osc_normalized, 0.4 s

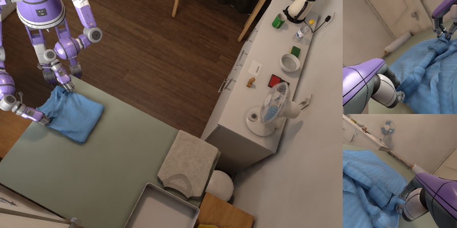R 604 -160 838, 22 27 -94, 61 71 35, 0, tips 15 48 120, 18 60 125, 4 57 124, -12 54 122. L 437 7 837, 33 10 -94, -90 -28 -34, 1, tips 15 -44 122, 17 -61 125, 3 -59 125, -13 -54 121. Base. Camera 1332 50 2426, -31 29 -91, 37 91 16

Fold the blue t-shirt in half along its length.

[-0.025, -0.025, -0.007, -0.118, 0.091, -0.001, 0.65, -0.022, -0.235, 0.084, 0.010, 0.134, 0.044, -0.002, 0.087, 0.030, 0.000, 0.055, 0.000, -0.035, -0.012, 0.000, -0.045, 0.142, -0.002, 0.66, -0.024, 0.235, 0.088, 0.010, -0.141, 0.045, 0.000, -0.088, 0.027, 0.000, -0.055, 0.000, 0.000, 0.000, 0.000]
